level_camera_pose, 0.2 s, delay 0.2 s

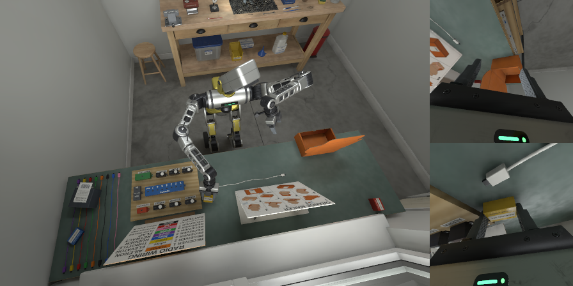R -44 1062 89, -6 85 -52, 99 0 -12, 56. L 377 880 492, 48 85 -21, 42 -1 91, 80. Base. Camera 1941, 0 92 40, 100 0 0
R489765272494585448599500488056 L594720373548585479542499591080 B500500500

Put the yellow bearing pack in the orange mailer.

R489764273494585448599500488052
